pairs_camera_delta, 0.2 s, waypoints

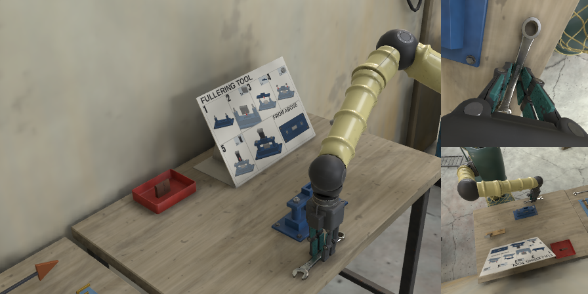R 262 260 1454, 4 86 50, 74 31 -60, 22. Base. Camera 988, -5 -86 -50

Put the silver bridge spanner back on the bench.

position x=+0 y=+0 z=+0 rotation rx=-0.1 ry=+0.1 rz=+0.1 grip=+11 | base forward=+0 left=+0 turn_left=+0.0
